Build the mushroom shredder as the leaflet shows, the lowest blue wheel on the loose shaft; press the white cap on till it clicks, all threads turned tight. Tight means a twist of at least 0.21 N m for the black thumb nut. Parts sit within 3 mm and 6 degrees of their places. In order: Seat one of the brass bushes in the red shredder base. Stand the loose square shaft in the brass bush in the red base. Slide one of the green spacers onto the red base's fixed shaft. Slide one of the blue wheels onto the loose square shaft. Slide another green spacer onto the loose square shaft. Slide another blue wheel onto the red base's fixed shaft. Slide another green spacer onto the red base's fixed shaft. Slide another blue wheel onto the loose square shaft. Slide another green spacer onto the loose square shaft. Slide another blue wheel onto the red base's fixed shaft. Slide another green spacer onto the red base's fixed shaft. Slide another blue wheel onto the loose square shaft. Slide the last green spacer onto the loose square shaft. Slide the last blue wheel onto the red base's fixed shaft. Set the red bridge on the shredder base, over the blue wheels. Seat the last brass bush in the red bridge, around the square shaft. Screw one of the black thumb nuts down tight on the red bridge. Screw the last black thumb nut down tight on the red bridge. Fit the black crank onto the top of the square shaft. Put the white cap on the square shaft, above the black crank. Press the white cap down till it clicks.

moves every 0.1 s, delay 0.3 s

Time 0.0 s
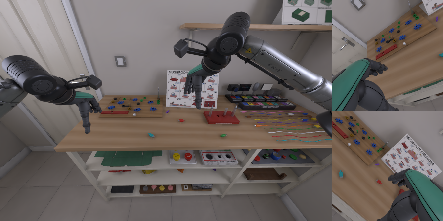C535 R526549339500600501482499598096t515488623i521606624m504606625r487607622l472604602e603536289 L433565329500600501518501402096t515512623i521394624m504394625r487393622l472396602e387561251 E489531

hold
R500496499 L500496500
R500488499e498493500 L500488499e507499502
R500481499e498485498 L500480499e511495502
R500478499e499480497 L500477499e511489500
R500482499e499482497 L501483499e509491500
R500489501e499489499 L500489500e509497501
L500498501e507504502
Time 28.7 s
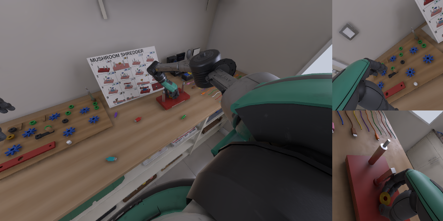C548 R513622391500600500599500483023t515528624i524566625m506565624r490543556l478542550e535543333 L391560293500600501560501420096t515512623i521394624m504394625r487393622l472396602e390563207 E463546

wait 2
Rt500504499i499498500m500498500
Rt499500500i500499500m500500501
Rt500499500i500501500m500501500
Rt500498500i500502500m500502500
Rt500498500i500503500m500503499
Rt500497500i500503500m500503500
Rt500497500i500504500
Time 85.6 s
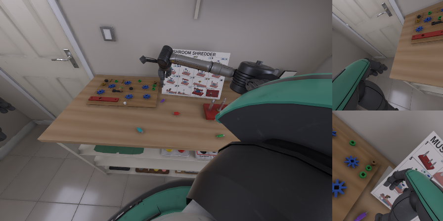C548 R498597396501600500500500600061t515508624i524585626m507585626r490540566l479539559e573547326 L391561293500600501560500420096t515512623i521394624m504394625r487393622l472396602e391563206 E463546

R501499499500500500500
hold
hold
hold
hold
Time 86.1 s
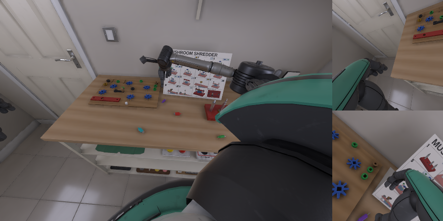C548 R497597397500600500500500600061t515508624i524585626m507585626r490540566l479539559e570547328 L391560293500600501560501420096t515512623i521394624m504394625r487393622l472396602e389563207 E463546

hold
hold
R491506500500504500500
R481512499500508500500
R472517499500511500500
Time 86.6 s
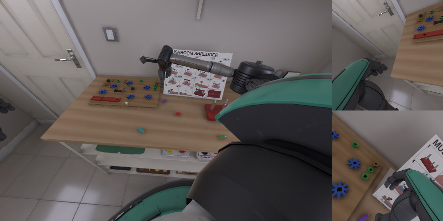C548 R498597397500600500500500600061t515508624i524585626m507585626r490540566l479539559e570547327 L391560293500600501560501420096t515512623i521394624m504394625r487393622l472396602e389563206 E463546

R468519499500513500500
R465519498500515500500
R465518498500515500500
R468521498500514499500
R473524498501511499500
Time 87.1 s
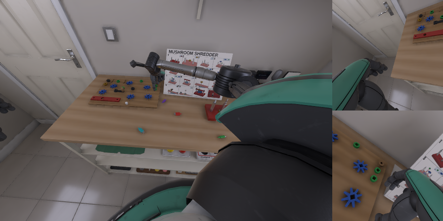C548 R485605396500600500518500598061t515508624i524585626m507585626r490540566l479539559e558552330 L391560293500600501560501420096t515512623i521394624m504394625r487393622l472396602e390563206 E463546

R483523499501507500500
R494519500
R500511500
hold
hold
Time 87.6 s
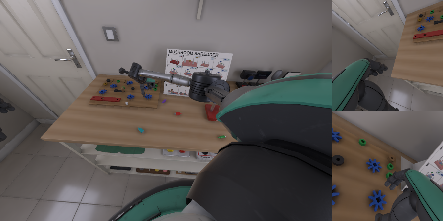C548 R472616396500600500537500593061t515508624i524585626m507585626r490540566l479539559e536557329 L391560293500600501560501420096t515512623i521394624m504394625r487393622l472396602e390563206 E463546

hold
hold
R500502501
R501503503
R501504503
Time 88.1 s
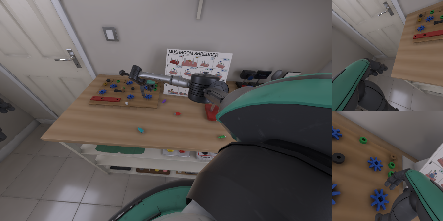C548 R472618396500600500537500593061t515508624i524585626m507585626r490540566l479539559e535558329 L391560293500600501560501420096t515512623i521394624m504394625r487393622l472396602e390563206 E463546

R501504503
R501504503
R501504503
R501504503
R501505502
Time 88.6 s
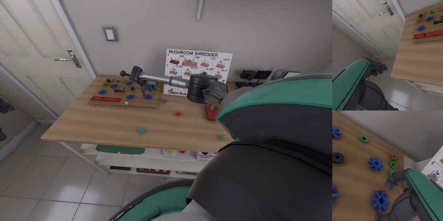C548 R472620398500600500537500593061t515508624i524585626m507585626r490540566l479539559e534558329 L391560293500600501560501420096t515512623i521394624m504394625r487393622l472396602e390563206 E463546

R500505500
R500505500
R500505500
R500505500
R500505500
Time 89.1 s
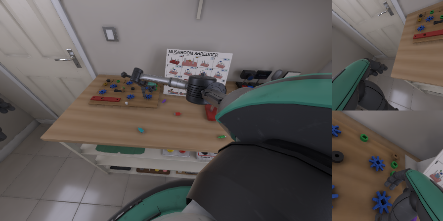C548 R472623399500600500537500593061t515508624i524585626m507585626r490540566l479539559e533559328 L391560293500600501560501420096t515512623i521394624m504394625r487393622l472396602e390563206 E463546

R500505500
R500505500
R500499499
hold
R500500501
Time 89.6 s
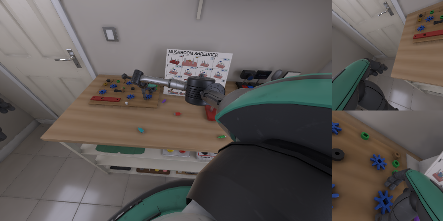C548 R472625399500600500537500593061t515508624i524585626m506585625r490540566l479539559e532560328 L391560293500600501560501420096t515512623i521394624m504394625r487393622l472396602e390563206 E463546

hold
hold
hold
R500501500
R500502500
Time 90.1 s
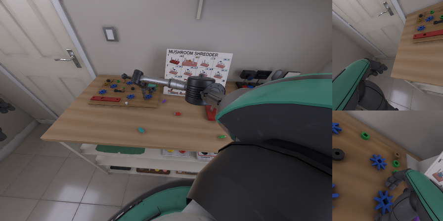C548 R472625399500600500537500593061t515508624i524585626m506585625r490540566l479539559e532560328 L391560293500600501560500420096t515512623i521394624m504394625r487393622l472396602e390563206 E463546

hold
Rm500501500
R500502500
hold
Rt500503500i500498500m500498500
Rt500508500i500492500m500492500
R500502500500500500500t500512500i500488500m500488500
Rt500511500i500488500m500488500
Rt500510500i500488500m500488500
Rt500510500i500488500m500495500
